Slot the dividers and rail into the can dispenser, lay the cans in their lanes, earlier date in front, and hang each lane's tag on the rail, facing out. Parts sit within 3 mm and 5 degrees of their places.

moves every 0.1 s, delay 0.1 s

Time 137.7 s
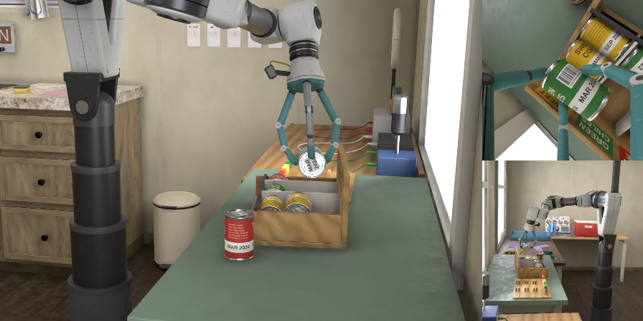C513 R536567571506591459508540591055t500471698i531518699m470519699e475487527

R494520551501503499500t500509498i475492494
R496520536501502499500
R497513519
hold
hold
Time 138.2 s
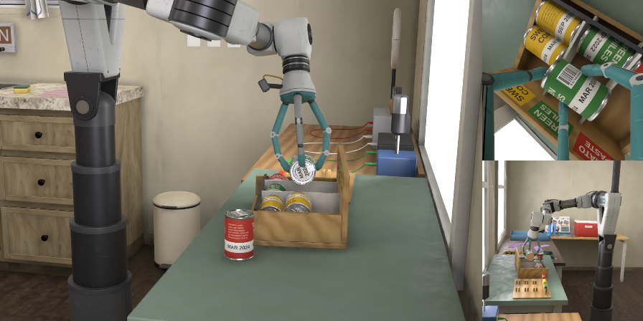C513 R534575589506591459512540591055t500471698i531519699m470519699e484494540

Rt500508498i475493493m524492494
hold
R500499501501500500500
R502504499502502499500
R505509497504503499500t500507499
R505515497i474492494
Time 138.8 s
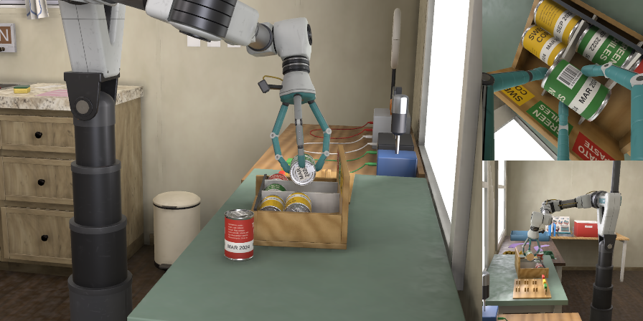C513 R534576589506592461513538591055t500471698i530519699m470519699e484495539

R504519498t500506499m525492494
R503521500499501500500e501508505
R503520501497500500500m525493494e504507509
R502518502496500500500
R501515503496500500500
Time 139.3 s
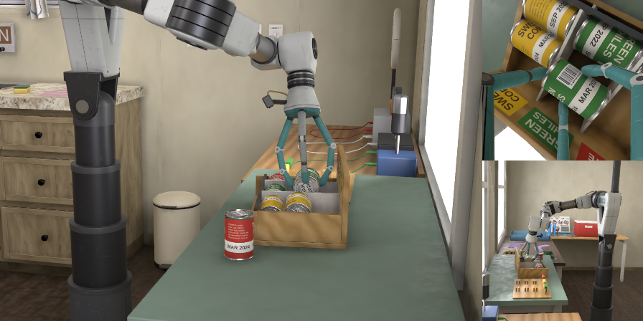C513 R536584587505592462516537592055t500471698i530519699m470519699e483498540

Ri474493493
R499502502t500506499
hold
hold
R499499500t500503499i487496497m513496497
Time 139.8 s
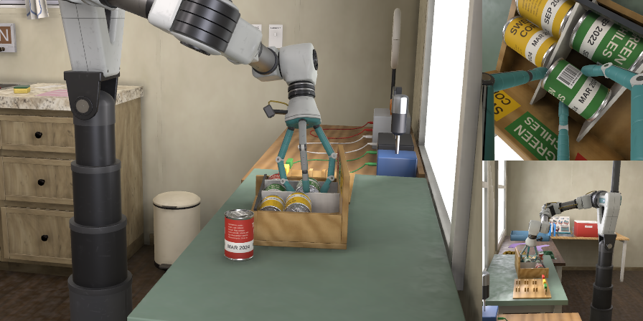C513 R537589588505591459516540590055t500471699i530519699m470519699e485500543

Rt500501500i500500501m500500501
R499498499t500499500i501501500m499500500
R499498499t500498500i501501500m499501500
Rt500497500i501501499m499501499
R499498500t500497500i502501500m498502500
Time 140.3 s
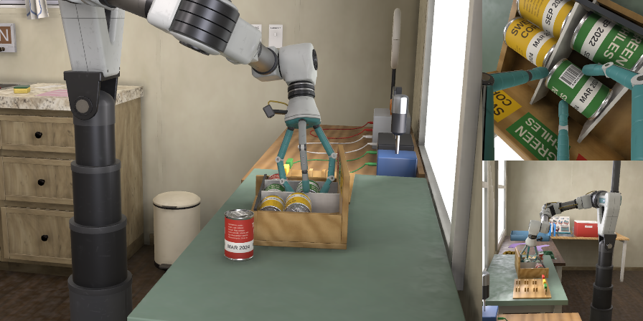C513 R537589587505591459515540590058t500470699i532520700m468520700e484500543

R498495501t500490501i506502500m494503500
R497493501m496501500
R496491502t500493501
R496489502t500497500m500499500
R497483502m500499500
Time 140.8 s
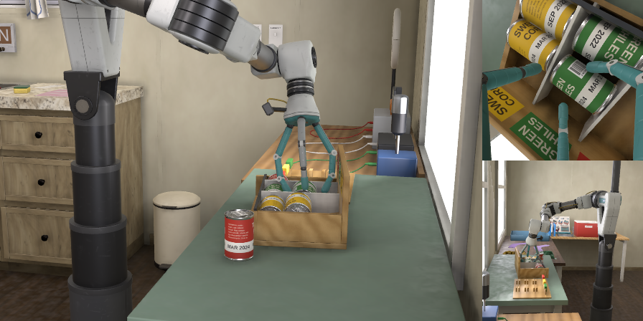C513 R536587587505591459515540590073t500459700i539523699m463522699e484500542

R497477500t500496500i502501500m498501500
R493471493500502501500
R487469484501503501500i501500500m498501500
R478473472503504501500i499499500
R470481461504505502500m499500500
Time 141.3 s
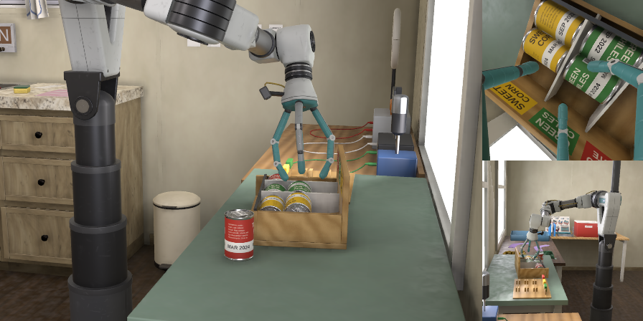C513 R534577585504591459517540590078t500455700i540523699m462523699e483495538

R465489455504506502500e459487455
R464493452504506502500
R463496452503506502500
R463498453503506503500
R463500453503507503500
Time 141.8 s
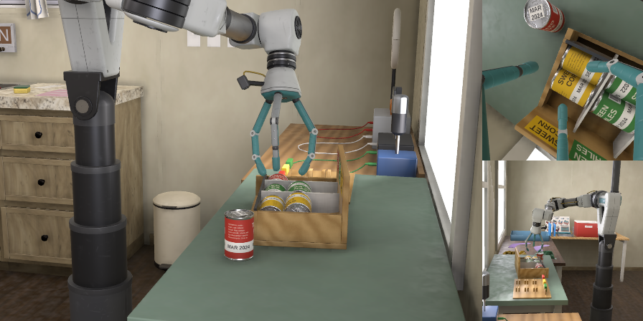C513 R519572565499594465523534591078t500455700i539523700m461523699e465490519

R464501453503507503500
R464504453504506502500
R466508456503506502500
R473512465503505502500
R482514477502504502500
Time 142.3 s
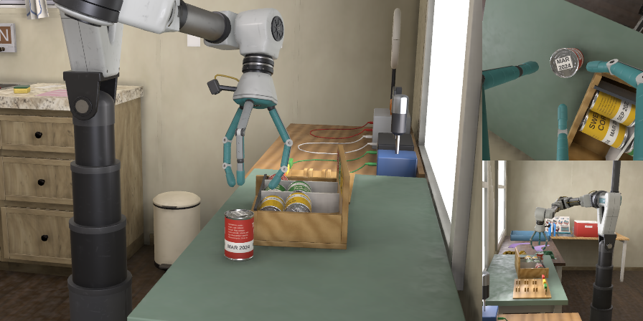C513 R504574544492595471531530590078t500455700i539523700m461523699e442488506

R491510489
R496505497
hold
R499499501
hold
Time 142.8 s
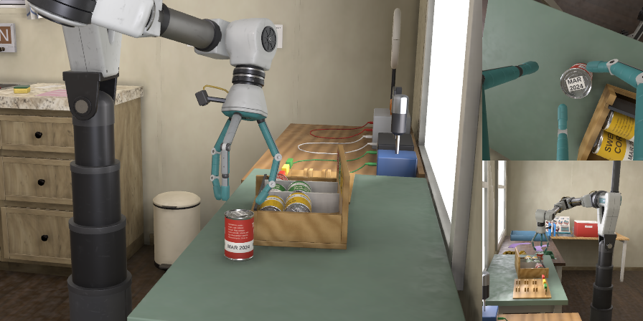C513 R499578538490596473533529590078t500455700i539523700m461523699e436488503

hold
hold
R499510502
R499522502e501506501
R499529501e503507502
R499527501
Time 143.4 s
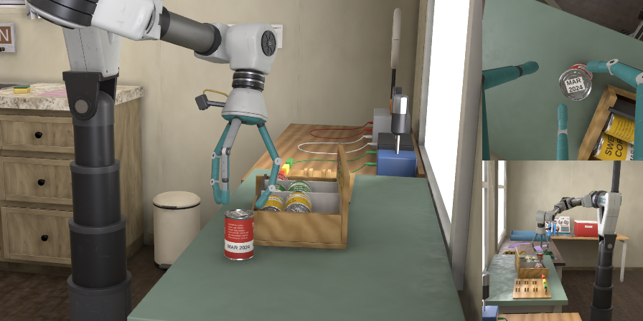C513 R499582538490596473533529590078t500455700i539523700m461523699e436489504

R499517501
hold
R499501501
Rt500503500i498499500m502499500
Rt500508500i493496500m507496500
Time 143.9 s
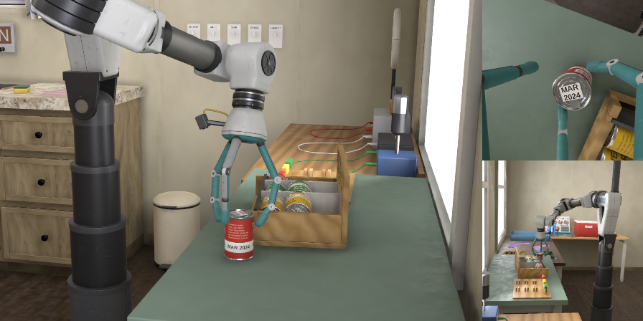C513 R499589538490596473533529590078t500455700i539523700m461523699e438491504

Rt500503500i496498500m504498500
Rt500514497i482490496m518489496
Rt500504500i497499500m499500500
Rt500504501i501500501m498502501
Rt500506499i486493497m515494497
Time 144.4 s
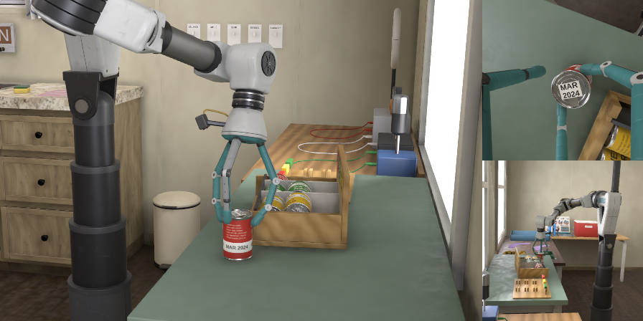C513 R499590538490596473533529590057t500468698i531516699m468516699e438491504

Rt500521494i470484491m531483491
Rt500522494i468482490m533481490
Rt500491503i499505501m502503501
Rt500486504i500507501m502505501
Rt500484504i499508501m503506501
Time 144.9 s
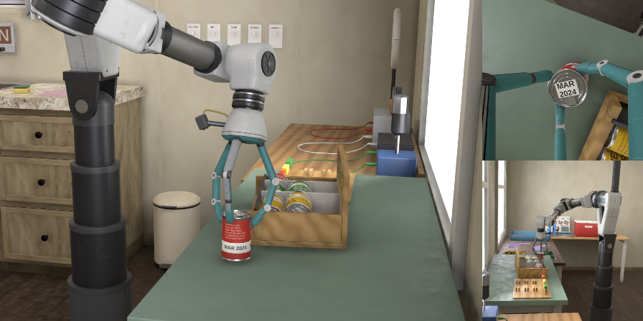C513 R499590538490596473533529590047t500477697i530512699m469513699e438491504

Rt500495500m504504500
Rt500501499i497503500m505502500
Rt500503499i496502500
Rt500502500i496501500
R499499501i495500499m506499499
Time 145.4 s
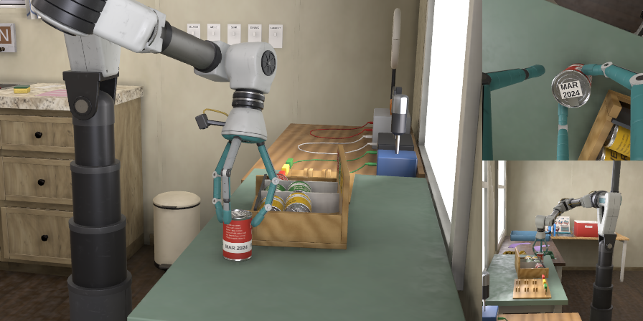C513 R499589538490596473533529590061t500465699i532519700m468519700e438491504

R498497501i495499499
R497495500501500499500i495498499m507499499
R495494496507500497500i495498499m507498499
R494494491514500494500i494497499
R493495487519500492500m508497498
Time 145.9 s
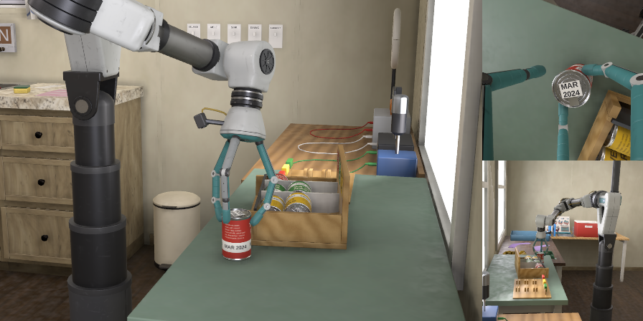C513 R498589537491596475534527590060t500466699i532519700m469519700e435490504

R493497485520500492500i493497499
R494500485519500492500i492497499m508497498
R494502485516500493500
R494503484510500495500i491498499m508497499
R493502484503500498500
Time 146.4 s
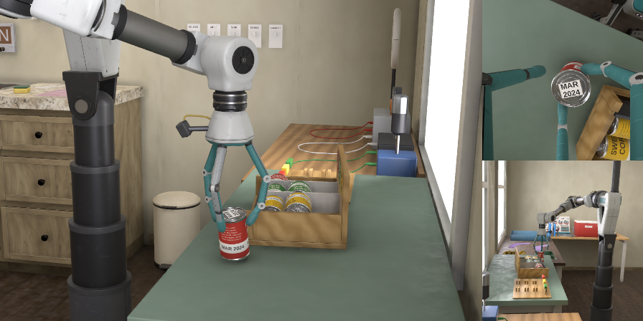C513 R496589532501600503535497594058t500466699i532518700m469517700e415484499

R492502483496500502500i490498498
R492504482490500504500
R492508483486500506500m509498498
R492511484483500507500i490498498
R493513486481500507500i490499499m510500499
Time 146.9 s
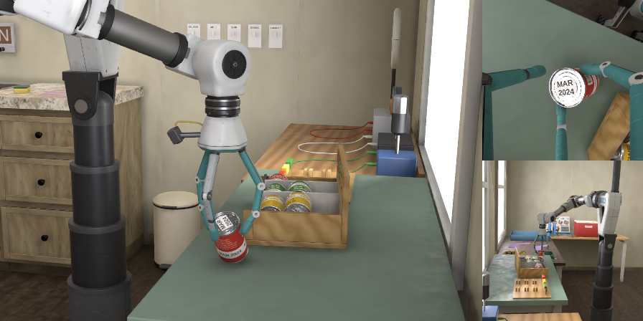C513 R493591524500600498535502594057t500466699i531516699m469515699e413484499

R494515488481500507500m510501499
R495517491481500507500i489500499m511501499
R496515494482500507500i489500498m511501498
R497513497485500505500e525512506
R498509499489500504500t500497500i491501498m509502499
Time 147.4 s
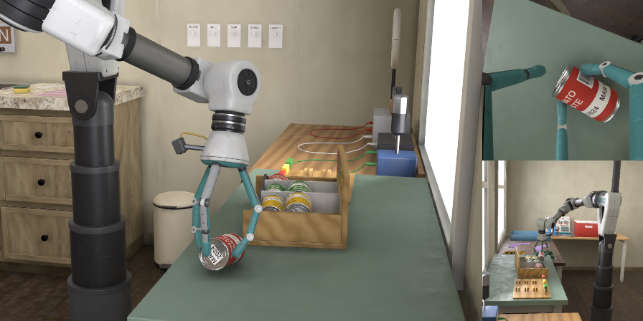C513 R491597516489595471533531589057t500466699i531517700m469517700e423490501

Rt500491500i497504499m503504499
R498501500t500488500i502506499m498506499
R498500499i503507499m497507499
R498499499i504506500m496506500
Ri505503500m495502500
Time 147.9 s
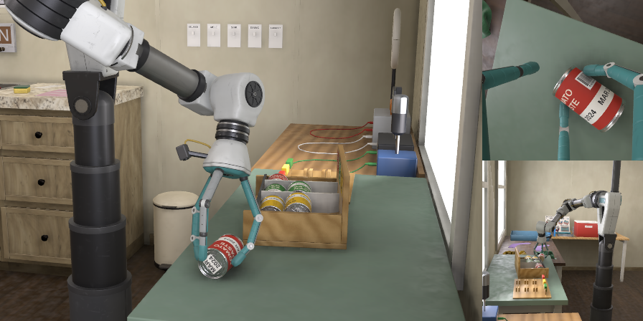C513 R490600515486591462532541586072t500455699i533523699m467523699e429492502

Ri505499501m494499501
R502499508499500500500i504498501m496498501
R505499515
R507500521498500501500i501499500m499499500
R507500522
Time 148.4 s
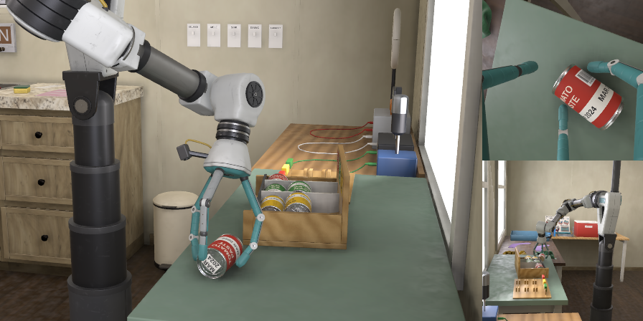C513 R491599516486591461532541585080t500454699i540524700m460524700e430493503

R504500516
hold
hold
hold
R498498500
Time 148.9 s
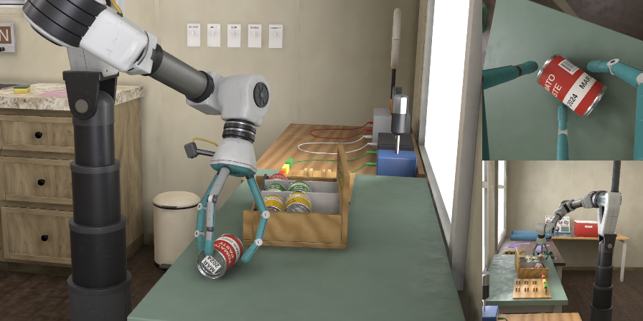C513 R492600522485591460532543585080t500454699i540523699m460523700e434495504

R496498499t500503500i498499500m502498500
Rt500508500i493496500m507496500
Rt500512500i490494500m510494500
Rt500512500i490494500m511494500
Rt500512500i490494500m511494500
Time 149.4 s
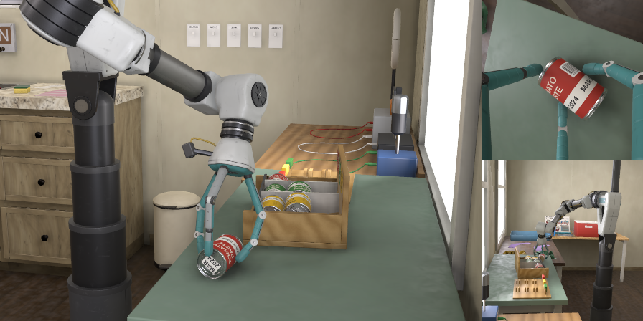C513 R492600521485591460531542585062t500463700i532519699m467519700e434495504

Rt500503499i496498499m504498499
Rt500508498i488494497m512493497
R499499501t500514496i480489494m520489494
Rt500516496i477488494m522488494
Rm522489494
Rt500514497
Ri478489494m522489494
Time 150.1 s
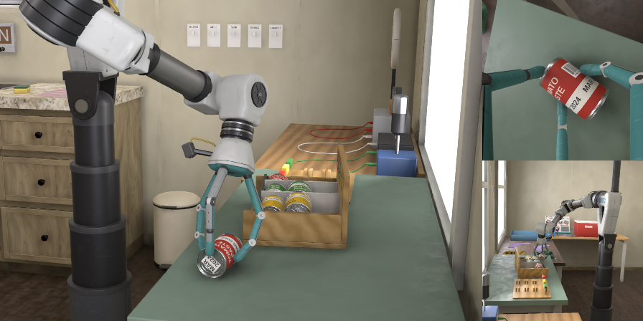C513 R492600521485591460532542585056t500468699i530517699m469517699e433495504

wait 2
R499489501500502499500
R500480502500504497500
R501471504501510494500
R502469508502515492500i477490494m523490494
R505468513503519490500
R507470516503521490500
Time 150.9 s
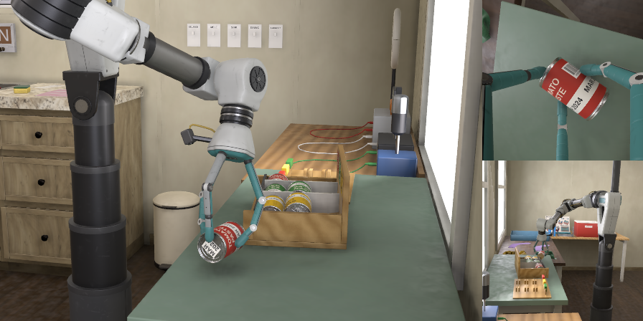C513 R492592522487592463543539582055t500469698i530517699m469517699e430492503

R508473520503521490500
R509476523504521491500
R510479525504521491500
R512481526504521492500t500511498i476491494m524491494e506494500
R512483527504521492500
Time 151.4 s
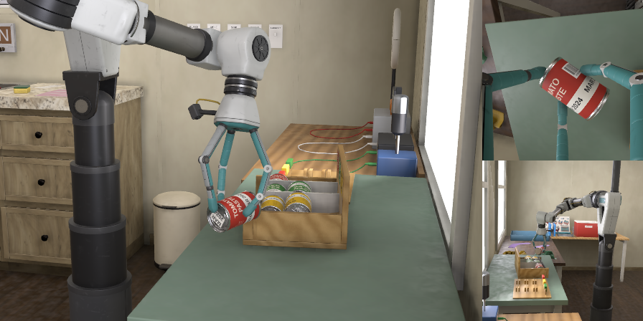C513 R496581531490596472571526565055t500469698i530517699m469517699e430489502

R512485528505521492500
R512487529505522493500
R512488528505522493500
R513488529505522494500
R513489529505522494500i476492494
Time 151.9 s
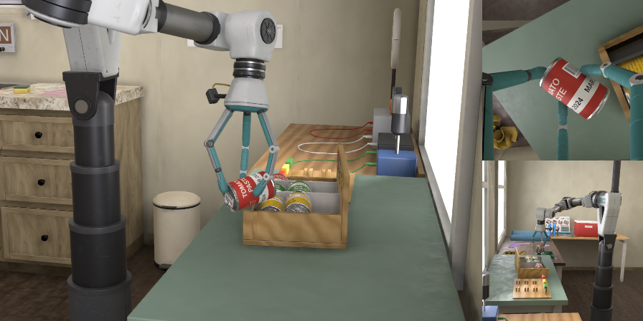C513 R502576543494598481591513539055t500469698i530518699m469518699e435488503

R512490529505522494500
R512491529505522494500
R512491529506522495500t500510498i476492494m524492494
R513492529506522496500
R513492530506522496500
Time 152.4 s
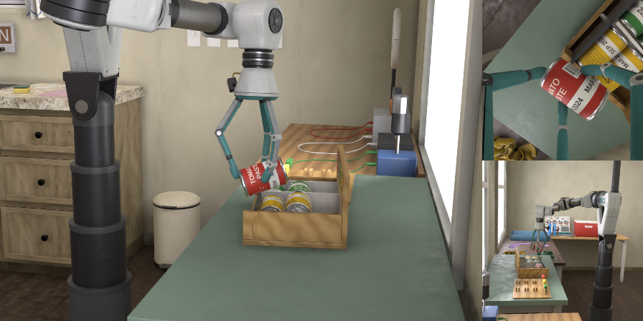C513 R508572556497600491600503507055t500470698i530518699m469518699e440490505

R513493529506522496500e511501505
R512493530506522496500e511500505
R512493529506522497500
R512494530507522498500
R513494529507522498500
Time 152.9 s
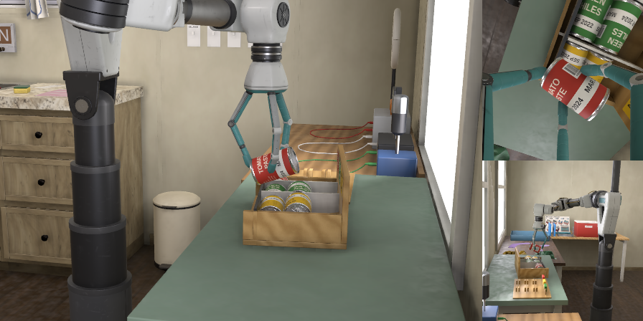C513 R514570570501600500596499473055t500470698i530518699m469518699e446491508

R513495530507522498500
R513495530507522498500t500509498i476493494m524493494
R513495530507522499500
R513495529507522500500
R513495529507522500500
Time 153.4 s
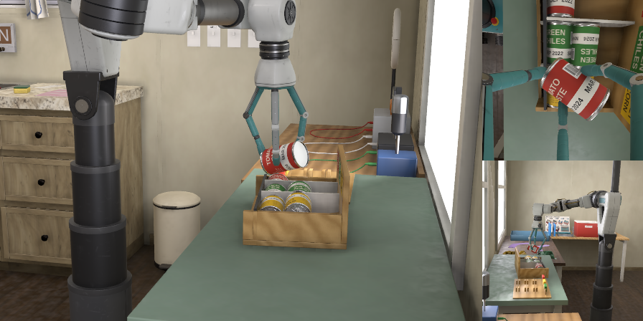C513 R520568583505599510582502443055t500470698i530519699m469518699e452494511

R512497530508522500500
R512497530508522500500
R513497530508522501500t500507499i476493494m525493494e511506508
R513498530508522502500
R513499530508521502500
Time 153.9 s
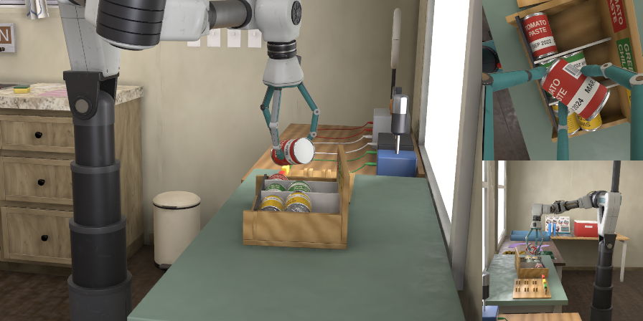C513 R526567597508598520558511419055t500470698i530519699m469519699e458497516

R513500530508521502500
R513501529508521503500
R512503529509521503500m526494494
R512505529509521504500
R511509527509521504500i475493494
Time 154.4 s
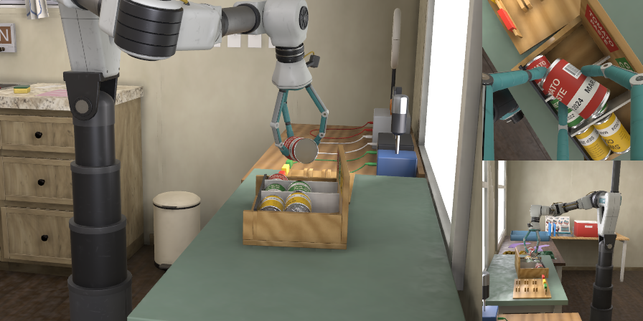C513 R533568610511595528528524407055t500470698i530519699m469519699e464502521

R510513525509520504500t500506499
R507515518508517503500
R504515511506513503500e496510502
R501509505504508502500
hold
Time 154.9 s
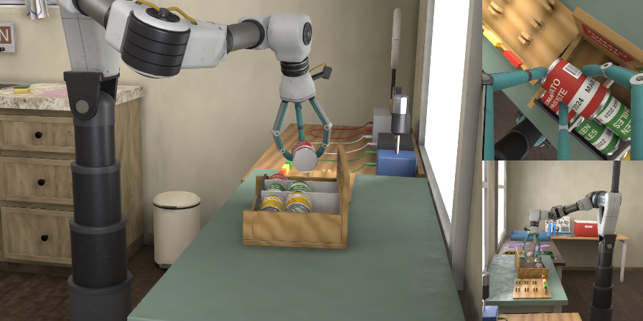C513 R537574620515592537500537407056t500470698i530519699m469519699e465509525

R499500501
hold
hold
R503505502497501500500
R506512503495502500500
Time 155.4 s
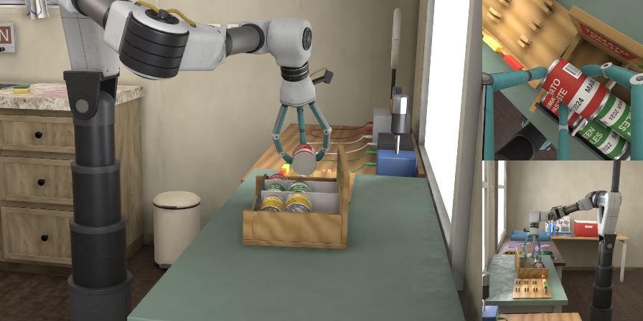C513 R537575620515591538496539408056t500470698i530519699m469519699e465510525

R507518503
R506521502
R504523500
R502523499
R501521499501500500500t500505499
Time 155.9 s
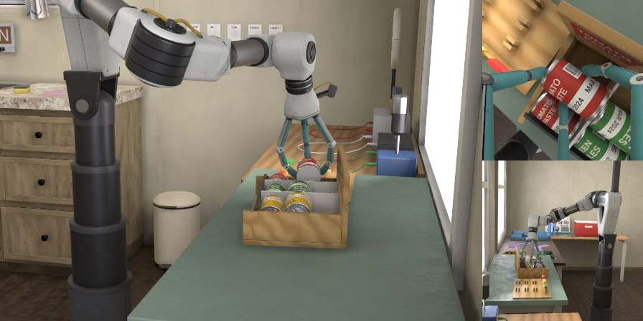C513 R540584620515593534494535406056t500470698i530519699m469519699e467513529

R500517500
R500510500501500499500
R499503501
hold
hold
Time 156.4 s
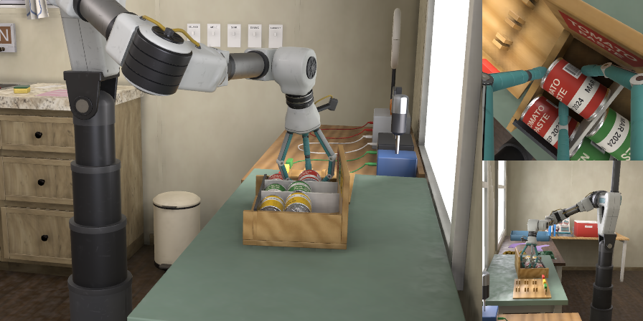C513 R541591620516592535495536407056t500470698i530519699m469519699e465516529

hold
R499498502t500503499i487497497m513496497
R499498503t500501500i500500501m500500501
Rt500499500i501500500m499501500
R500498503t500498500i501500500m499501500
R500498503t500497500i501501499m499501499
R499498502t500497500i502502500m499501500
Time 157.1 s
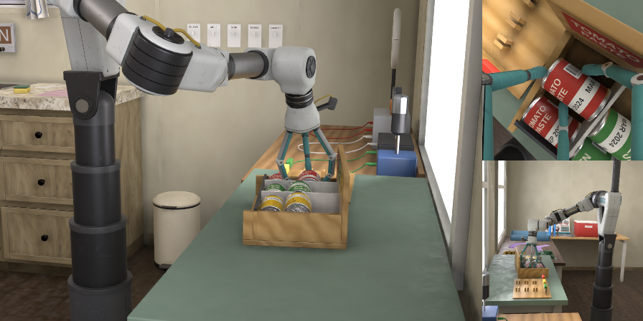C513 R541590620516592535495536407060t500468698i532520700m467521700e465517530

R498496502t500491501i505503500m495502500
R496493501i504501500
R496491501t500494501m497501500
R496489502t500504500i498497500m503497500
R497483502t500510500i492495500m500499500e502490495
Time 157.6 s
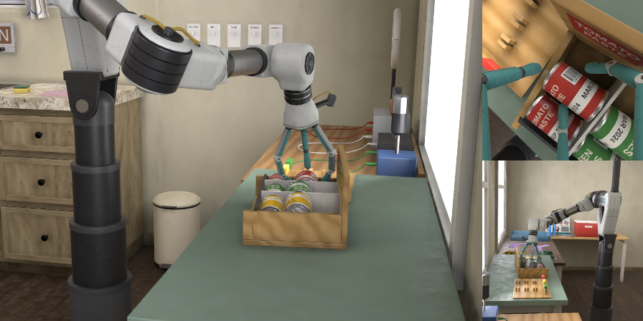C513 R540588621516592535495536407073t500459700i537522699m462523700e465516529

R498476502500499500500t500512500i490494500
R498472503499494499500t500505500i490494500
R497474506498489497500t500505500i496498500
R496480513497483495500i496498500
R494487519496480494500t500505499i496498499m506497499
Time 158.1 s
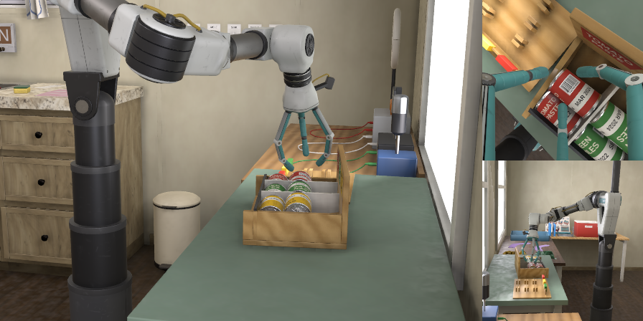C513 R539578622515592535503535406055t500472699i525515699m462522700e467511528

R493492523496479494500t500501500i498499500m502499500
R493496525496479494500i499499500m506497500
R493498525496478494500m508495500
R493499524497478494500m510494500
R492500524497478494500t500502500i498499500m502499500e511496510
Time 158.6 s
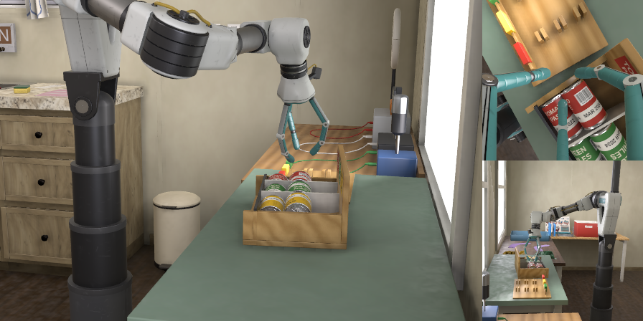C513 R536576631513593534537528411046t500473699i523513699m470517699e472510532

R492502524497478494500t500508498i490494497m507496498
R492502525497478493500t500499500i501500500m502499500
R492503524497478493500t500497501i503502501m504498501
R493503524497479494500t500495501
R493503524497479494500m501499500
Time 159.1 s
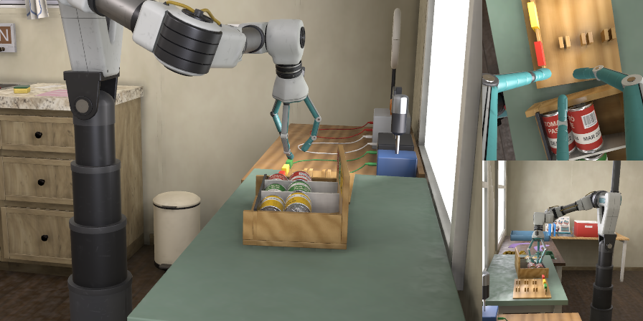C513 R533577641510593534566519428040t500474700i522512699m476514700e477509538

R493504524497478494500
R493505524497478494500
R493507523498478494500e510498513
R493508523498478494500
R493510521498478493500
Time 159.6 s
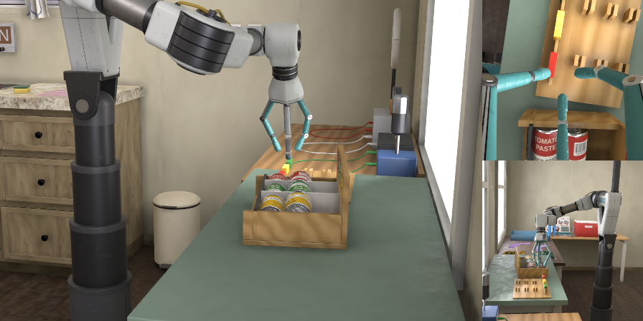C513 R530580651508594533588510453040t500473699i523513700m477513699e483509545

R494512519498479494500
R495513513498482495500
R497511509499486496500
R498507504
R499503502
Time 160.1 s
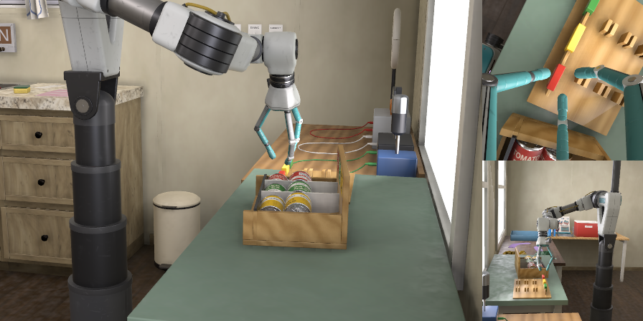C513 R528585658506594533598501479040t500473699i523513700m477513699e486510551

hold
hold
R500511501
R500523501
R499530501
R499527502500499500500e497511504
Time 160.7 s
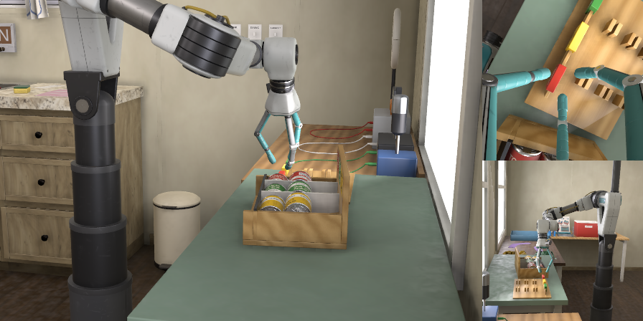C513 R528589657506594533598501481040t500473699i523513700m477513699e485512551

R499518502
hold
hold
Rt500502500i497498500m502499500
Rt500505500i496497500m504498500
